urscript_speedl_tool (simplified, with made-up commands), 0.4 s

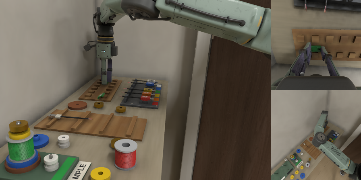R -113 250 912, 0 100 0, -9 0 -100, 29. Base. Camera 276, 1 30 95, 100 -4 0

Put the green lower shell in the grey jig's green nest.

speedl(in_tool([0.013, 0.004, -0.050, 0.00, 0.00, 0.10]), a=5)
rq_move(205)
set_base([0.000, 0.000, 0.000])
